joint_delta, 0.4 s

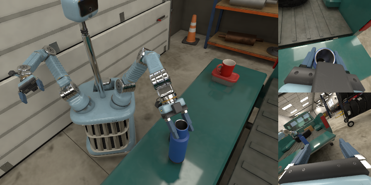R joints -16 -55 -20 139 36 29 127, 320 -263 236, 87 49 -7, 45 -84 -32, 94. L joints 27 16 33 66 -50 53 26, 648 432 245, 72 28 -64, 36 -93 -1, 59. Torso joints 253. Camera 1011 262 815, -73 3 -68, 9 99 -6

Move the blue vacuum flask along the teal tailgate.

R500500499500500500500500 L483413519641537467525490
